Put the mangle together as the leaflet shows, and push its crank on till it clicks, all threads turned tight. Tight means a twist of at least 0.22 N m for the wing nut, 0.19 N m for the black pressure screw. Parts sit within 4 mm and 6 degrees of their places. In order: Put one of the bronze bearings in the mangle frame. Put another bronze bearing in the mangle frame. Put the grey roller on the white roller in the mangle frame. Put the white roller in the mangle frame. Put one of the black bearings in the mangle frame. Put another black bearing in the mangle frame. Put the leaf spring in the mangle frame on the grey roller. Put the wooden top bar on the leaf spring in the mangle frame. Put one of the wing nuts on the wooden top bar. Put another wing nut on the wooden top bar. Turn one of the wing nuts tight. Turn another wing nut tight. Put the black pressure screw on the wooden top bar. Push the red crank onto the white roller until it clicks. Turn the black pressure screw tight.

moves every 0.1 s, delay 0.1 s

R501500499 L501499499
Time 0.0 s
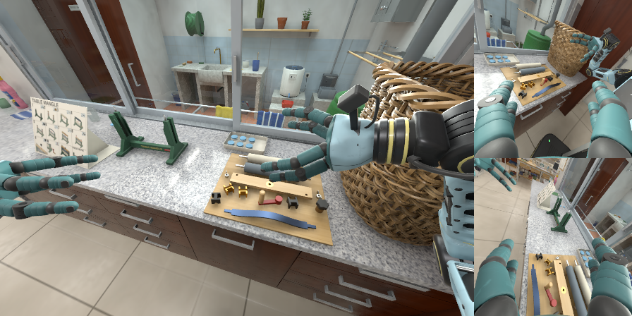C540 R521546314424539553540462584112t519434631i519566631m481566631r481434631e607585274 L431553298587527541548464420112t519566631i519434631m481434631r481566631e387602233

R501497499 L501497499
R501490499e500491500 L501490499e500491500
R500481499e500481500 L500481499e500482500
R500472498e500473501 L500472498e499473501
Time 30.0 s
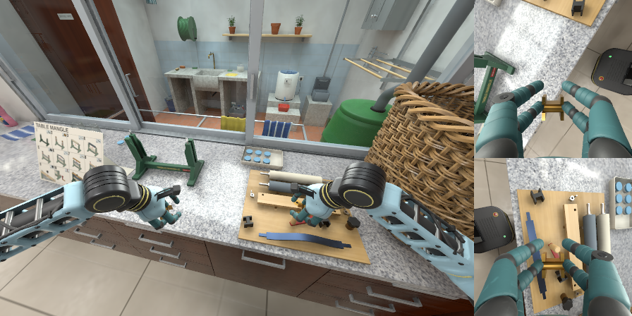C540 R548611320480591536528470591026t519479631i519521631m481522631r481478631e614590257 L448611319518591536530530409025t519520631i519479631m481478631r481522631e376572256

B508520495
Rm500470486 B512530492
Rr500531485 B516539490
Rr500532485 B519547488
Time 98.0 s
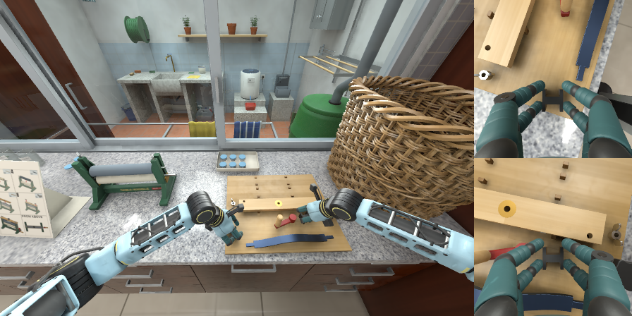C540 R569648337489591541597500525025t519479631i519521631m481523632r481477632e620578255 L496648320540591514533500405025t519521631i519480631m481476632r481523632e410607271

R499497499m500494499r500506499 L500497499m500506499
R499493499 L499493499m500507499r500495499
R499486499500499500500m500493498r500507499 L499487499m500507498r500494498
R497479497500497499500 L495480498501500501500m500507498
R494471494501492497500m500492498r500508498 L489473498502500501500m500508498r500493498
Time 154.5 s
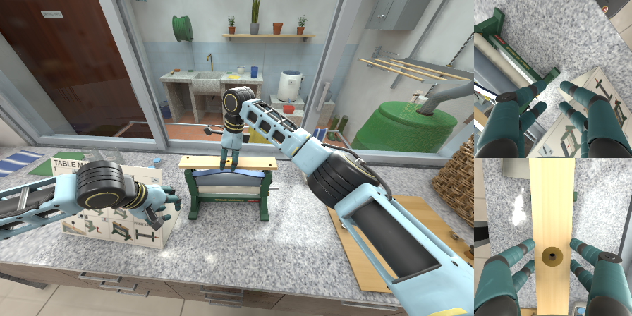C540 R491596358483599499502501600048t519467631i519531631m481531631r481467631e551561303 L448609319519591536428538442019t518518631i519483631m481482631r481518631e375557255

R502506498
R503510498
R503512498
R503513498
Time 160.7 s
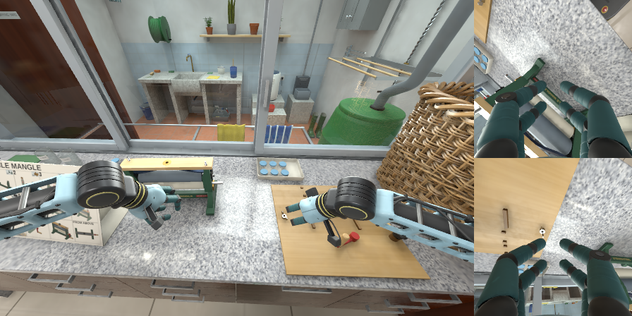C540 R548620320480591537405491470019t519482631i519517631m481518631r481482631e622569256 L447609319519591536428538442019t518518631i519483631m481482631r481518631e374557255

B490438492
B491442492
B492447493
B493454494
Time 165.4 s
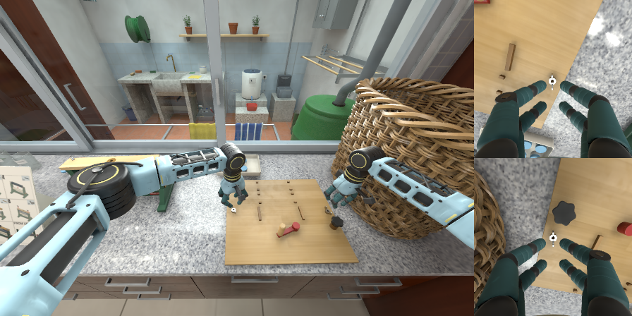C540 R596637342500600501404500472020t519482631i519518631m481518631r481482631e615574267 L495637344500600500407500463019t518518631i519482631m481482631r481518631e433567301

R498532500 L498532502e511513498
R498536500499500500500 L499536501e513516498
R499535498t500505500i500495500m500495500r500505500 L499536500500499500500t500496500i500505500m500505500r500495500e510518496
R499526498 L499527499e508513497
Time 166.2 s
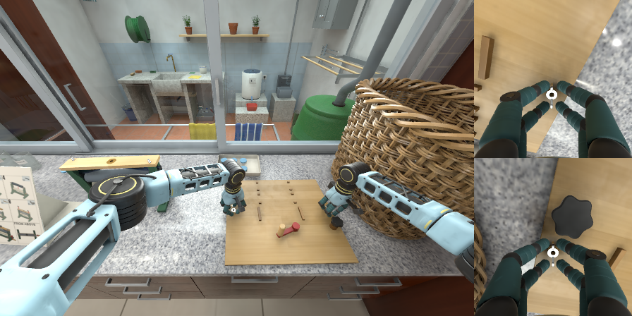C540 R596652343500600499404500472006t519489631i519511631m481511631r481489631e612580269 L495652345500600499408499461007t518512631i519489631m481489631r481510631e437574300

Rt500506500i500495500m500495500r500505500 Lt500495500i500505500m500505500r500494500
Rt500505500i500495500m500495500r500505500 Lt500496500i500505500m500505500
Rt500502499i500498499m500498499r500502499 Lt500499500i500501500m500501499r500498499
Rt500513492i500480489m500480489r500520489 Lt500489494i500519489m500520489r500479488
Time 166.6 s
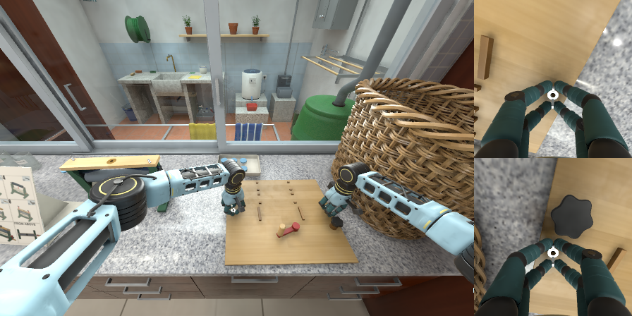C540 R596652343500600500404500472000t519493632i519509632m481508632r481491632e612580269 L495652345500600499408499461001t518509631i519492632m481491632r481508632e437574300

Rt499524483i500464473m500465473r500535473 Lt500477485i500535474m500536474r500464472
Rt499531476i500457460m500457460r500543460 Lt500470477i500543459m500544459r500456458
Rt500529478m500458462r500542462 Lt500471479i500542461m500543460r500457459
R499498498t500529479i500458461 L499498498t500472480r500458460
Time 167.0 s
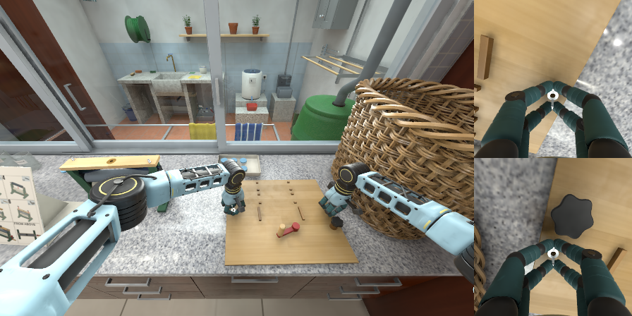C540 R596652342500600500404500472000t519495629i519507630m481506630r481494630e612580269 L495652345500600499408499461000t518507629i519494630m481493631r481505631e437574300

R499496498r500541463 L499496499m500542461
R499492498 L499492499
R498486498 L498486499501499500500
R495479497501499500500 L496478498501496500500
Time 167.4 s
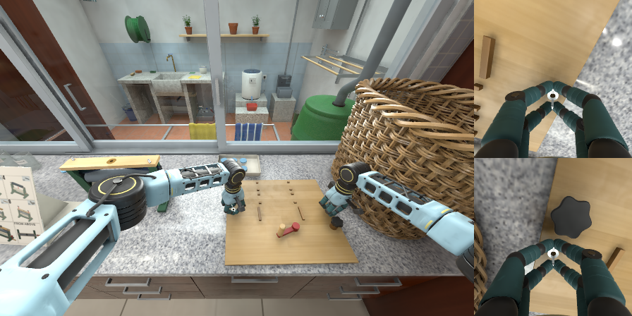C540 R596650342500600500404500472000t519495630i519507630m481506630r481494630e613579269 L495650345500600500408500461000t518507629i519494630m481493631r481505631e436573300

R490472494502498501500 L494469496502492499500
R481466490504496502500 L489460494503485498500
R472462486506494503500 L485452491504478497500
R462460481509493504500 L480447489505469496500e463473497
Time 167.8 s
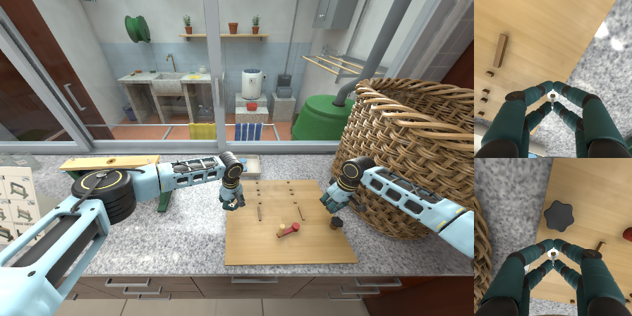C540 R591641340498600504405499469000t519495629i519507630m481506630r481494630e616575265 L492639344501600503414503449000t518507629i519494630m481493631r481505631e429568300

R454461477511491505500e513483482 L475445486506462494500
R446462474512490505500 L471446484507456493500
R442464472513488506500 L466451481507452491500
R440465470513488506500 L461459479506451489500
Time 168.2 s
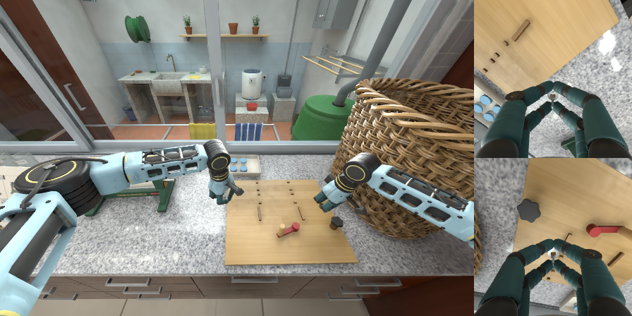C540 R576628333493598517409500459000t519495629i519507630m481506630r481494630e620570259 L484622340505599513446514417000t518506629i519494630m481493631r481505631e414559297

R439466470513488506500 L456467477506450488500
R442467472513489505500t500528480m500459462 L451476474505450486500
R447470475512490504500 L447485472505450485500
R456475478511492504500 L444493470504452484500t500473481
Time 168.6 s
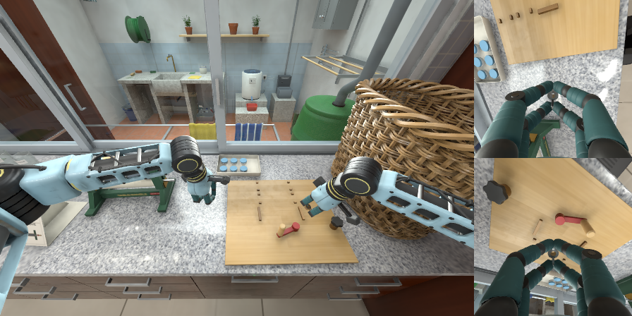C540 R557618325485594530415503448000t519495630i519507630m481506630r481494630e622568257 L470612333510597524500524403000t518506629i519494630m481493631r481505631e395558286

R465480483508493503500 L444497470504454484500
R475486487506495502500 L448500472503458484500
R485492492 L456501475503464486500
R492496496502498501500 L466501481502472488500
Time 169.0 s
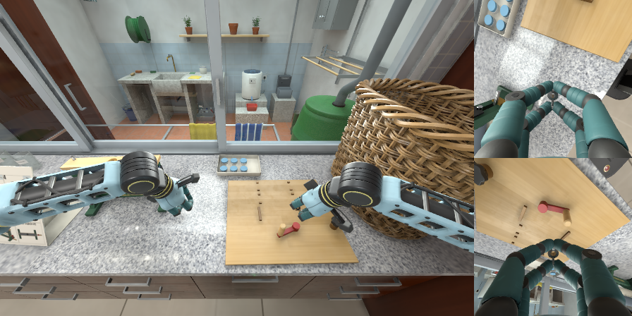C540 R548612321481591536418505443000t519495630i519507630m481506630r481494630e622568258 L452612324514593535553523419000t518507629i519494630m481493631r481505631e380559267

R497498498 L475500485501479492500
L484500491500487495500
L492500494500493497500
L497500497
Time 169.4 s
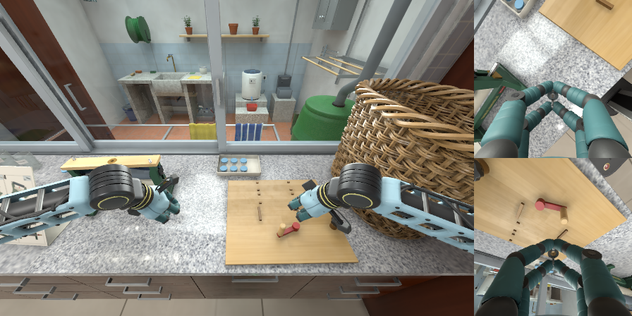C540 R547612321480591537418505442000t519495630i519507630m481506630r481494630e621569259 L447612321514591538566520428000t518507629i519494630m481493631r481505631e375560258

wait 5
R501500499
Rt500527481i500458460m500459461
hold
hold
Lt500473482i500542460m500543460
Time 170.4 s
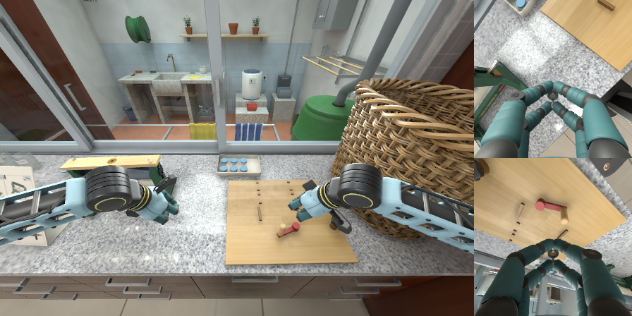C540 R547612321480591537418505442000t519495630i519507630m481506630r481494630e621568258 L446612321514591538566520428000t518507629i519494630m481493631r481505631e375560257

B501505500
B502514501
R498499499 B504525502
L495501500 B505535503
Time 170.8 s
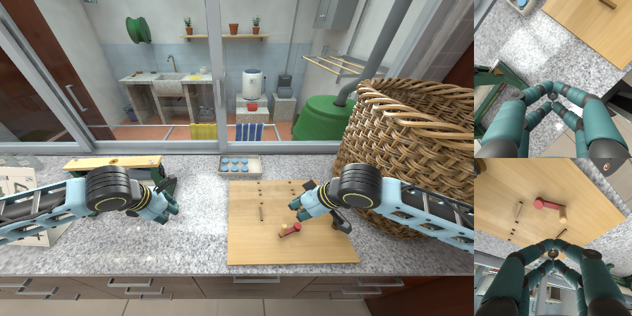C540 R546612321480591537418505442000t519495630i519507630m481506630r481494630e619569259 L445612321514591538566520428000t518507629i519494630m481493631r481505631e373560257

B506543504
B507550504
B509556504
B509561505
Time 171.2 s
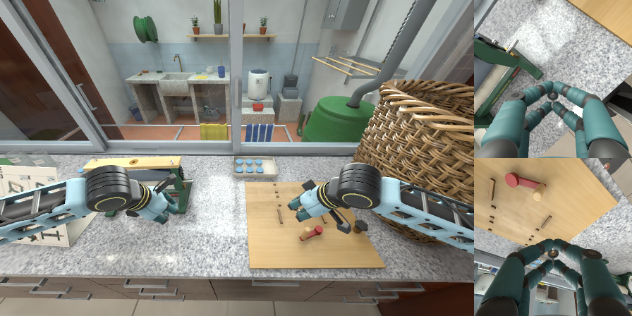C540 R547612321480591537418505442000t519495630i519507630m481506630r481494630e621568259 L446612321514591538566520428000t518507629i519494630m481493631r481505631e375560257

B509564505
B509564505
B510563505
B509561505
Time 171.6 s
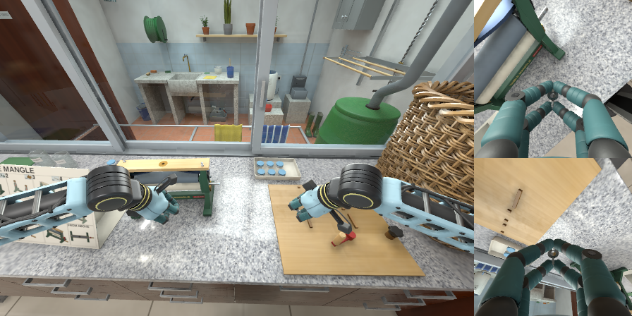C540 R547612321480591537418505442000t519495630i519507630m481506630r481494630e622568258 L447612321514591538566520428000t518507629i519494630m481493631r481505631e376560257

B508557504
B507551504
B507543504
B505534503
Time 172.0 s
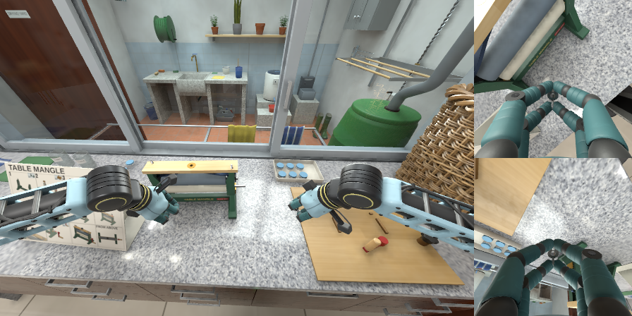C540 R548612321480591537418506443000t519495630i519507630m481506630r481494630e623568258 L447612321515591538566520428000t518507629i519494630m481493631r481505631e376560257

Lt500474483 B504525502
B502515501
hold
hold
